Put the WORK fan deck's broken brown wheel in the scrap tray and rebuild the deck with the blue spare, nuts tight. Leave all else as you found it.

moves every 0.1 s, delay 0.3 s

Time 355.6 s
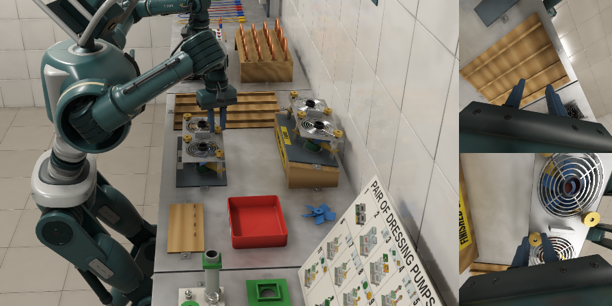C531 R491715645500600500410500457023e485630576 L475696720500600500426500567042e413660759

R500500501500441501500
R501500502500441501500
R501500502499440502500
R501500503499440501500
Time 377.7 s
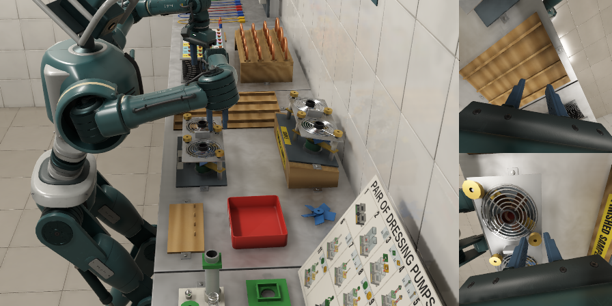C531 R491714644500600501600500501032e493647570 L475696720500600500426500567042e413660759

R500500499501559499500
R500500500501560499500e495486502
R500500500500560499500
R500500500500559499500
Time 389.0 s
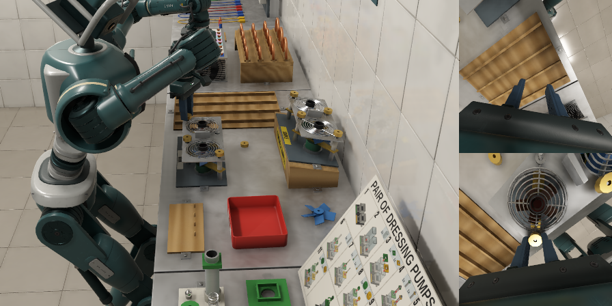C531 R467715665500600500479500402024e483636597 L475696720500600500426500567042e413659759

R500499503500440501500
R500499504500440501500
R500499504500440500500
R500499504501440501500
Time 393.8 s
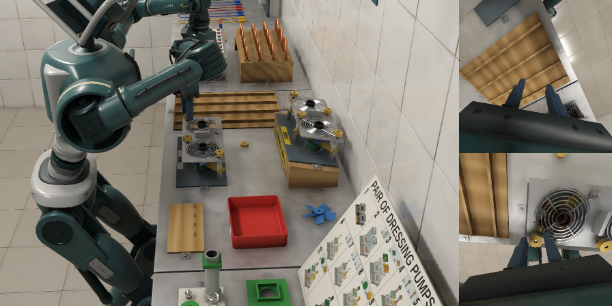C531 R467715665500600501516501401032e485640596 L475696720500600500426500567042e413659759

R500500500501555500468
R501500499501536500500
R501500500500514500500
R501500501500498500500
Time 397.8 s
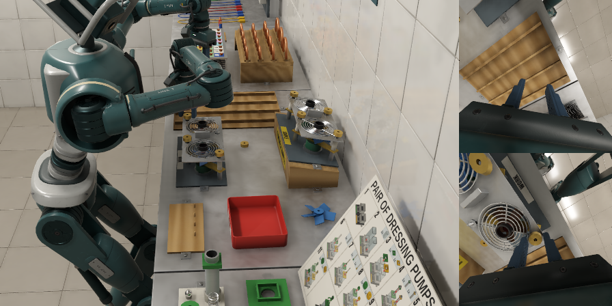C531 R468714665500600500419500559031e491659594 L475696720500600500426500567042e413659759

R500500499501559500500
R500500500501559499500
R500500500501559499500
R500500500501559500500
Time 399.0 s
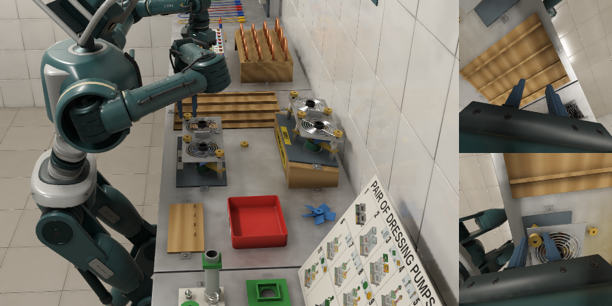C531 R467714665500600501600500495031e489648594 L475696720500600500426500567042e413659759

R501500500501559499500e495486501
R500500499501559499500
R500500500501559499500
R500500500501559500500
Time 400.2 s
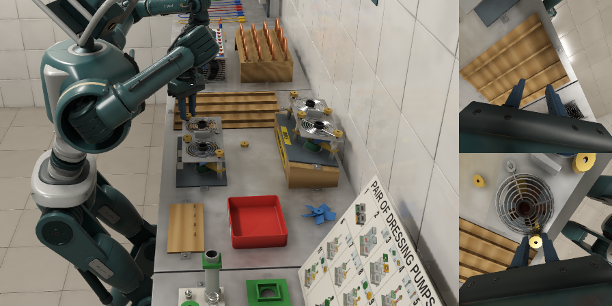C531 R467714665500600500426500433025e481632597 L475696720500600500426500567042e413660759

R500499501499449501500
R500499501499441501500
R499499501499440501500
R499499501499441501500
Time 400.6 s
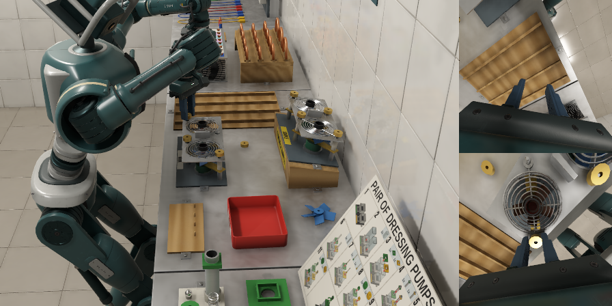C531 R468714665500600500463501407025e483636596 L475696720500600500426500567042e413660759

R499499500498441501500
R499499500498441501500
R499499499498441501500
R499499499498441501500
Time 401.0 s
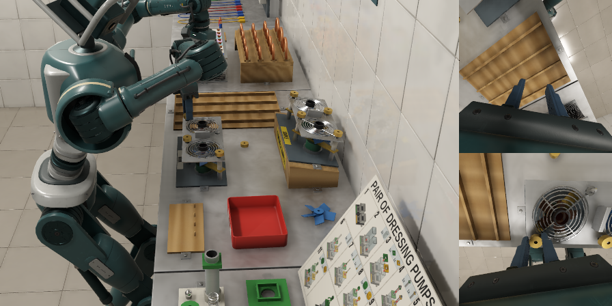C531 R468714666500600501550501413025e487642595 L475696720500600500426500567042e413660759

R500499499498441500500
R500499499499441500500
R501499499499441500500
R501499499498440500500
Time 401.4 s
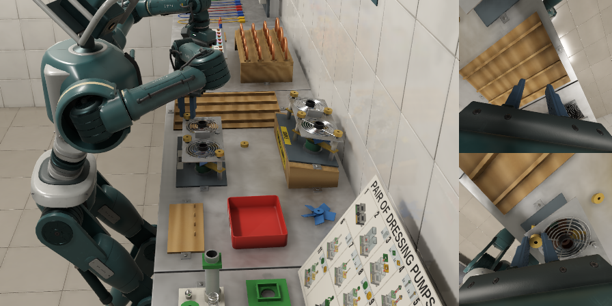C531 R467714666500600501599500484025e489648595 L475696720500600500426500567042e413660759

R501499499498441500500
R502499499499441500500
R502498499499441501500
R503498500498441501500
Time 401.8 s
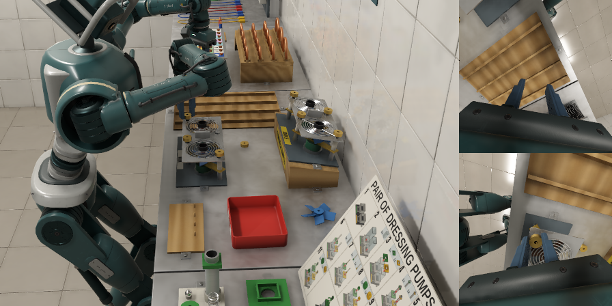C531 R467714665500600501573500568025e490652595 L475696720500600500426500567042e413660759

R503498500499441500500
R503498501499441500500
R503498501499441500500
R503498502500441500500
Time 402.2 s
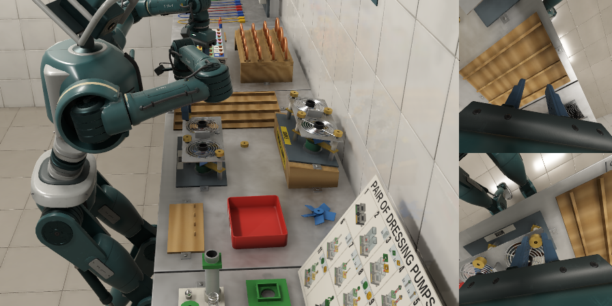C531 R467714665499600500493499600025e491656594 L475696720500600500426500567042e413660759

R503498502500441499500
R502498503500441499500
R502498503500445500500
R501498504500466500500
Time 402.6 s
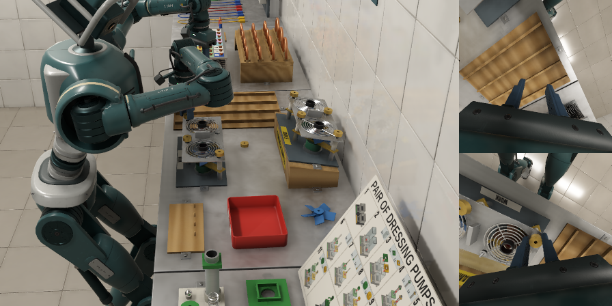C531 R467714664499600500412499547025e491659594 L475696720500600500426500567042e413660759

R501498504501488499500
R501498504501498499500
hold
R501498504501501499510
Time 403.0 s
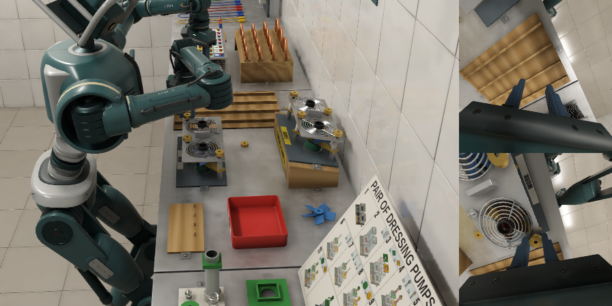C531 R467714664499600499400499507025e491660594 L475696720500600500426500567042e413660759

R501498504501504499507
R500500501501511499500
R500501500501530500500
R500500500501549500500
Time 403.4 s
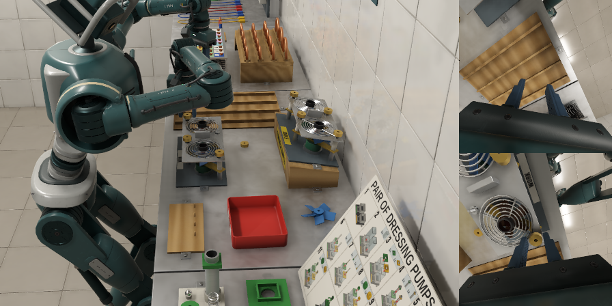C531 R468714665500600500400500510033e491660595 L475696720500600500426500567042e413659759

R500500500501558499500
R500500500501559499500
R500500500501559500500e499491499
R500500500501559500500
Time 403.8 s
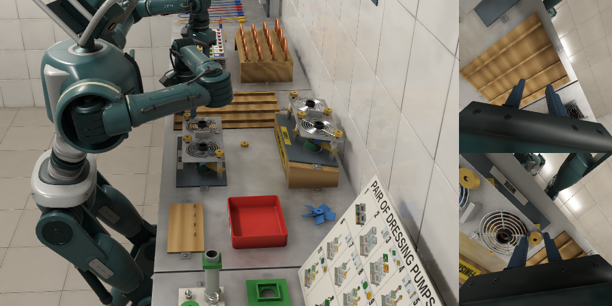C531 R468714665500600500434500575032e491658594 L475696720500600500426500567042e413660759

R500500499500559500500
R500500500501559500500
R500500500501560499500
R500500499501560499500
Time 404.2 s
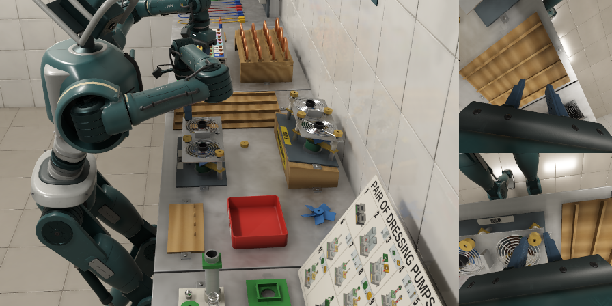C531 R467714665500600500506500600032e490655594 L475696720500600500426500567042e413659759

R500500500501559500500
R500500500501559500500
R500500500501559499500
R500500500500559499500e496487501
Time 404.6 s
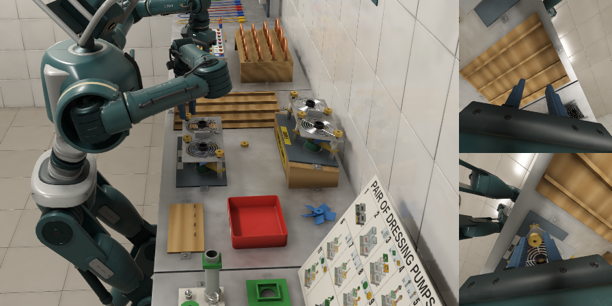C531 R467714665500600501582500558032e490652594 L475696720500600500426500567042e413659759

R500500499500559500500
R500500500501559499500
R501500500501559499500
R500500500501559499500
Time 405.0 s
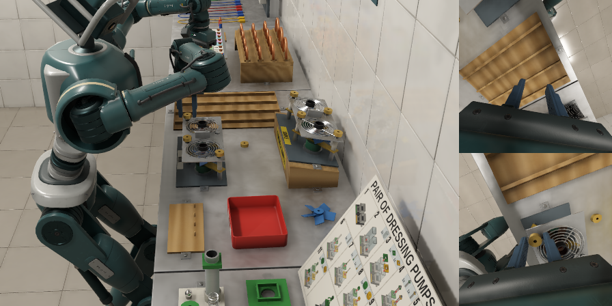C531 R467714665500600500592500462032e488647595 L475696720500600500426500567042e413660759

R500500500501559499500
R500500499501559499500
R501500499501559500500
R500500500501559500500e492484503
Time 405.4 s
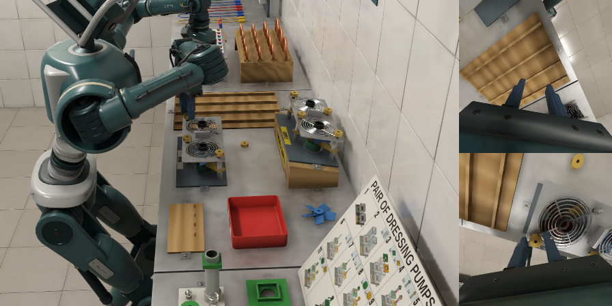C531 R467714665500600500528500404032e486642595 L475696720500600500426500567042e413660759

R500500500500560499500
R500500500500556499468
R500500500501536500500
R501500500501514500500
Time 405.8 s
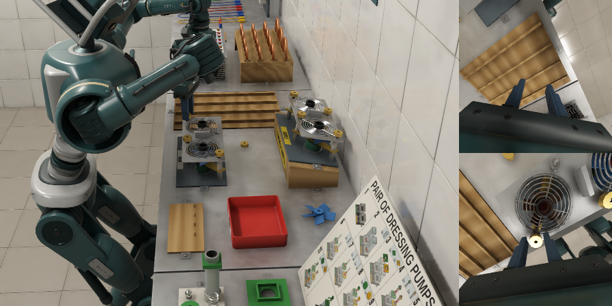C531 R467714665500600500443500418032e483635596 L475696720500600500426500567042e413659759

R501500500500498500500
R501500500500487500500
R501500501500467500500
R501500501499449501500
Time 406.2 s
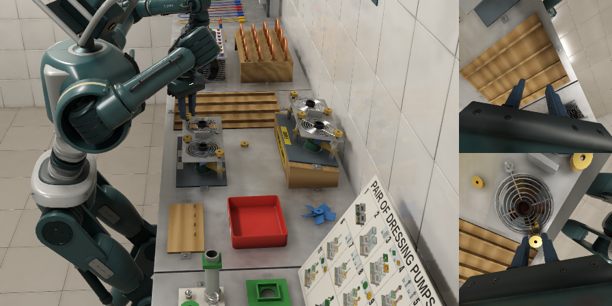C531 R467714665500600500428500431024e482633597 L475696720500600500426500567042e413660759

R500500501499442501500
R500499501499441501500
R500499500499441501500
R500499500499441501500
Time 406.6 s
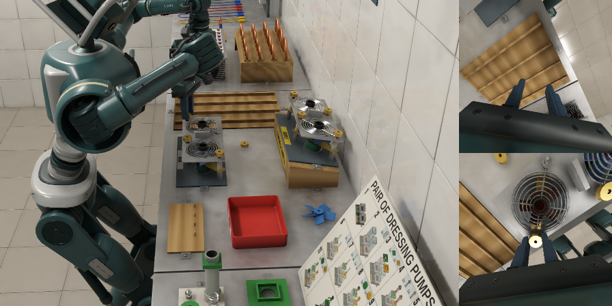C531 R467714665500600501485501401024e485638595 L475696720500600500426500567042e413660759

R500499500499441501500
R500499500499441500500
R500499500499440500500
R500499500498440500500
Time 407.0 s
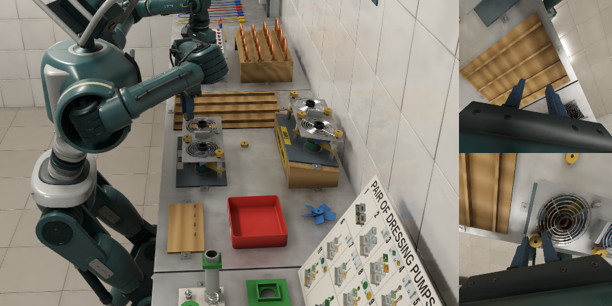C531 R467714665499600501568501426024e487645595 L475696720500600500426500567042e413660759

R500499499499441500500
R501499499499441500500
R501499499499441500500
R501499500499441500500
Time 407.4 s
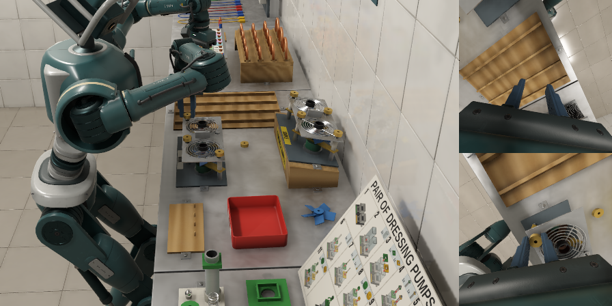C531 R467714665500600501598500518024e489650594 L475696720500600500426500567042e413660759

R501499500499441500500
R502499500499441500500
R502499500499441500500
R502499501499441500500
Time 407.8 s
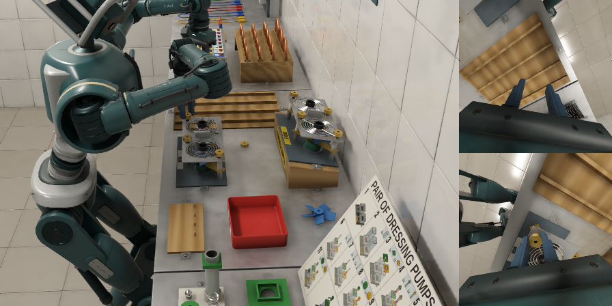C531 R467714665500600501557499582024e490654594 L475696720500600500426500567042e413660759

R502499501499441500500
R502499501499441500500
R502499502499441500500
R502499502499441500500
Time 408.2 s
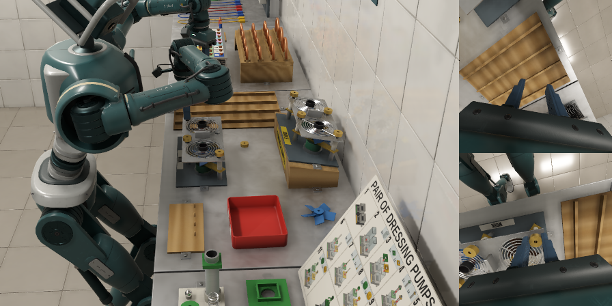C531 R467714665500600501471499596024e491657594 L475696720500600500426500567042e413660759

R500499502499441500500
R500499501499444500500
R500499501500465500500
hold
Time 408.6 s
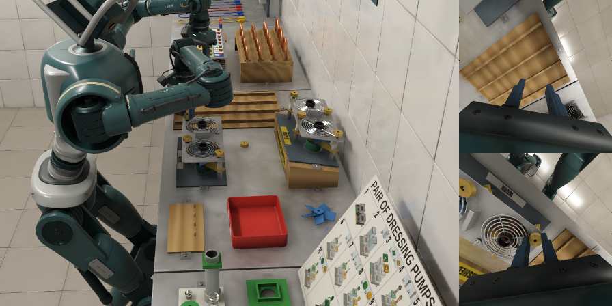C531 R467714665500600500407500538023e491659594 L475696720500600500426500567042e413660759

R500499501500498500500
hold
hold
R500499501500505500510
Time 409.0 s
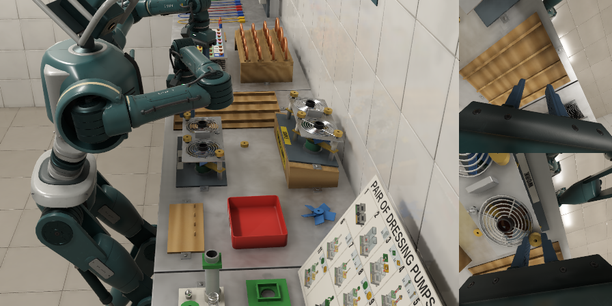C531 R467714665500600500400500507023e491660594 L475696720500600500426500567042e413660759

R500499501500512499509
R500499501501530499500
R500500500501549500500
R500500500501557500500
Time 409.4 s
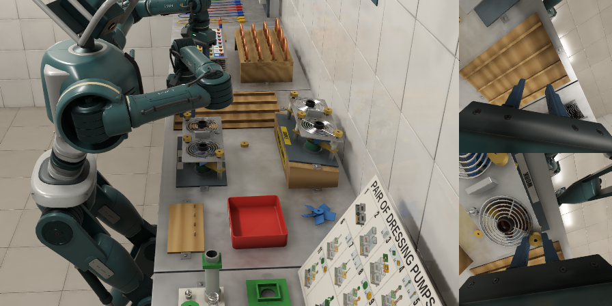C531 R468714665500600500401500515033e491660594 L475696720500600500426500567042e413659759

R500500500501559499500
R499500500501560500500
R499500500501559500500e499491499
R500500500501559500500
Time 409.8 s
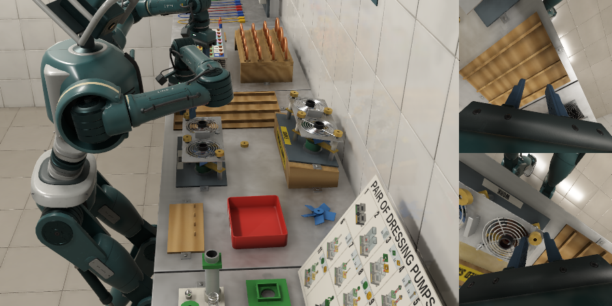C531 R468714665500600500452500588032e491658594 L475696720500600500426500567042e413660759

R500500500501559499500
R500500500501559500500
R500500499501559500500
R501500499500559499500
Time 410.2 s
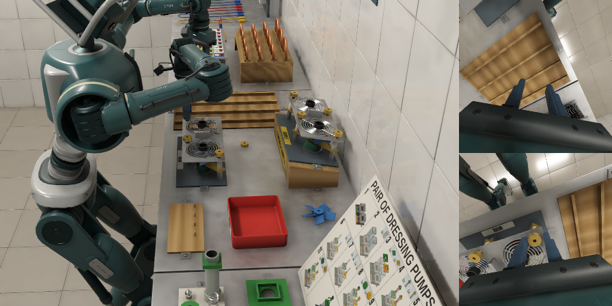C531 R467714665500600501528499596032e490654594 L475696720500600500426500567042e413659759

R500500500500559499500
R500500500501559500500
R501500500501559499500e497488499
R501500500501559499500
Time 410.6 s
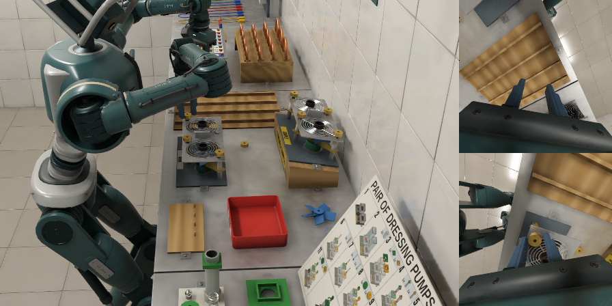C531 R467714665500600500592500538032e489651595 L475696720500600500426500567042e413659759

R500500500501559499500
R500500499501560500500
R500500500501559499500
R500500500501559499500
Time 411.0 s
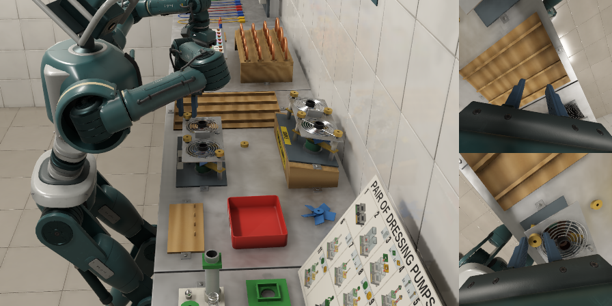C531 R468714665500600500588500452032e488646595 L475696720500600500426500567042e413660759

R500500500501559499500
R500500499501559500500e493484502
R500500500501559500500
R500500500500559499500
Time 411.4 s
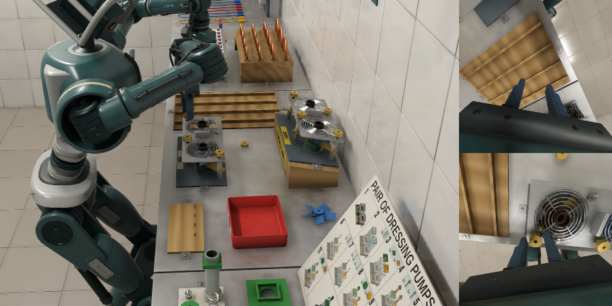C531 R468714665500600501506501400032e486641595 L475696720500600500426500567042e413660759

R500500500500556499468
R500500500501536500500
R501500499500514500500
R501500500500499500500
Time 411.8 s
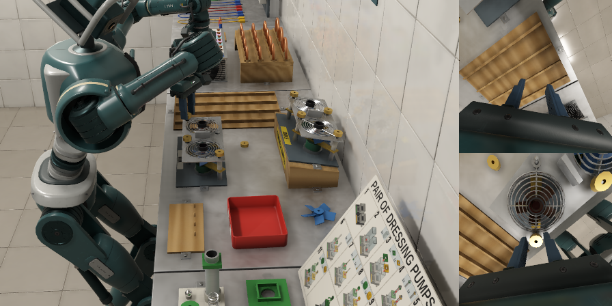C531 R467714665500600500430500428024e482634596 L475696720500600500426500567042e413659759

R501500500500487500500
R501500501500467500500
R501500501499449501500
R501500501499442501500
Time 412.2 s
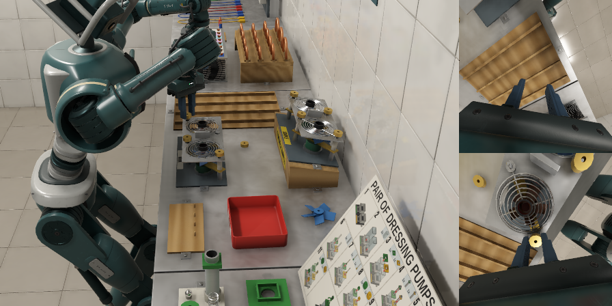C531 R467714665500600500432500427023e482634596 L475696720500600500426500567042e413659759

R500500501499441501500
R500500500499441501500
R500500500499441501500
R500499500499441501500
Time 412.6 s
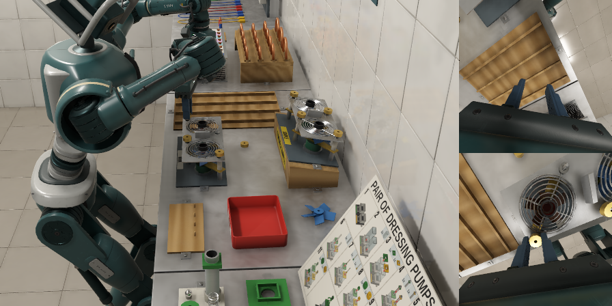C531 R467714665500600501518501402023e486640595 L475696720500600500426500567042e413659759

R500499500498441500500
R500499500498440500500
R500499500499440500500
R501499500499441501500
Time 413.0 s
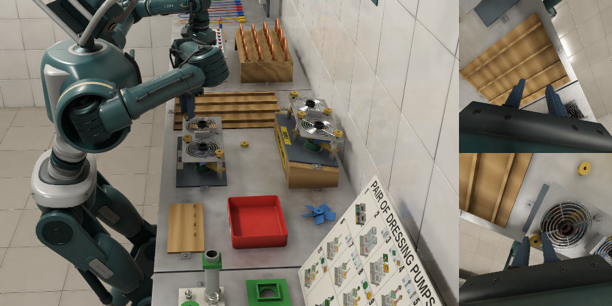C531 R467714665500600501582501443023e488646594 L475696720500600500426500567042e413659759

R501499500499441500500
R501499500499441500500
R501499500499441500500
R501499500499441500500
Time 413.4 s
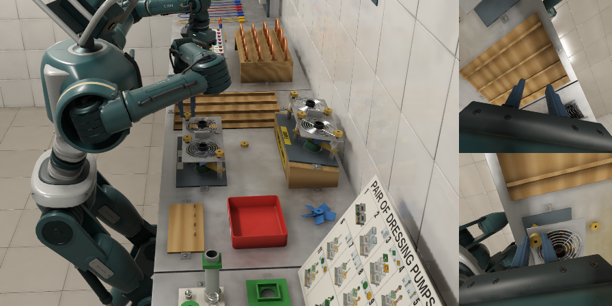C531 R467714665500600501596500529023e489651594 L475696720500600500426500567042e413659759

R502499500499441500500
R502499500498441500500
R502499501498441500500
R502498501498441500500
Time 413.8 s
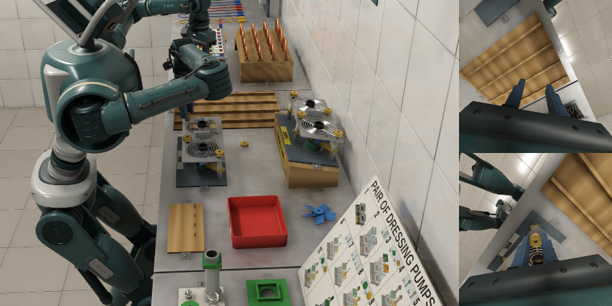C531 R467714665500600501537499593023e490655594 L475696720500600500426500567042e413659759

R502497501499441500500
R502496502499441500500
R502495502499441500500
R501497502499441500500
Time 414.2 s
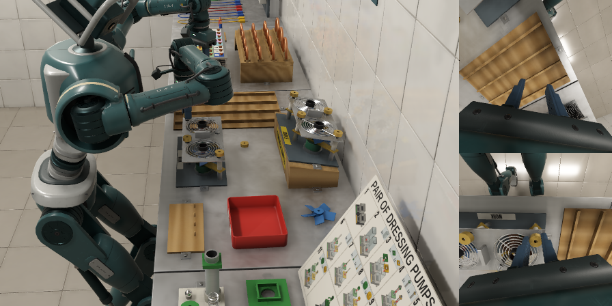C531 R467714665500600500451499587023e491658594 L475696720500600500426500567042e413659759

R501498502500445500500
R501498502500466500500
R501498502501487500500
R500499502
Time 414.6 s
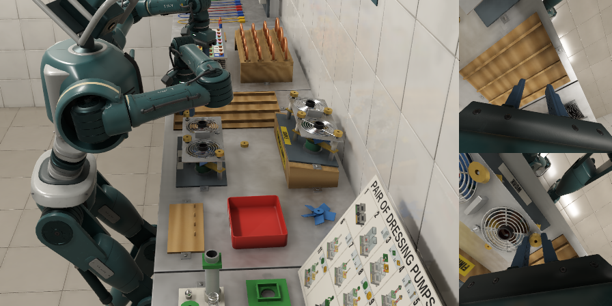C531 R467712665500600500401500512023e491659594 L475696720500600500426500567042e413659759

hold
R500498502
R500490502500502500500
R501483500500504500500
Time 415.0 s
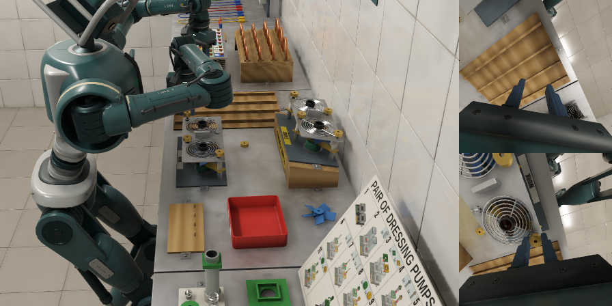C531 R467712665500600500400500507023e491660594 L475696720500600500426500567042e413659759

R506486493500507500500
R513491484500511500500 L500500498
R523496473500516500500 L501500490
R530499465500519500500 L501500479
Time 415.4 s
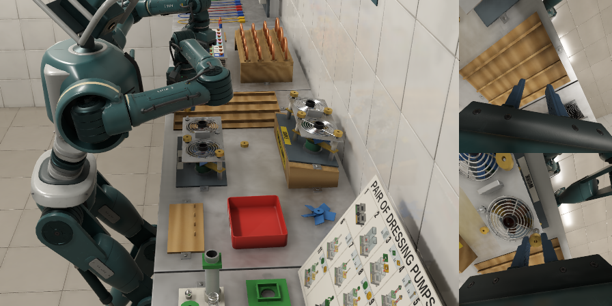C531 R469707664500600500401500513023e491657593 L475696720500600500426500567042e413659759

R535500459500522500500 L502500464e521485494
R537500456500523500500 L502499452e530479490
R538500454500524500500 L502499445e537478486
R539500454500524500500 L503500442e542478481
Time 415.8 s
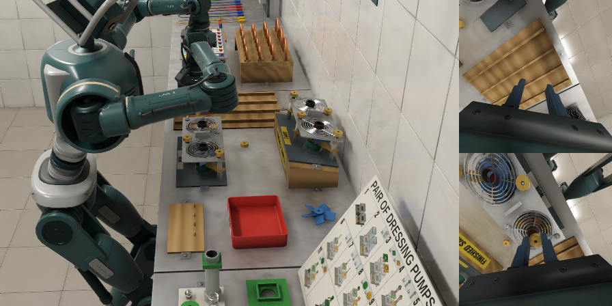C531 R483706647500600500410500544023e495657576 L476696708500600500426500567042e418656757

R539500455500524500500 L503500441e545477475
R538501456499524500500 L503500441e545478470
R538504456499525499500 L503500441e544479464
R536511458500526499500 L503501442e542481460
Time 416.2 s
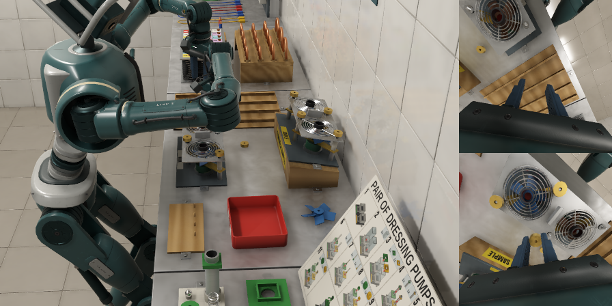C531 R499706630499600501429499570023e494658555 L477696686500600500426499567042e436646749

R528528468500528500500 L503508445500500499500
R517544480500528500500 L502517453
R508548491500524499500 L502522471
R502543498500519499500 L502522487
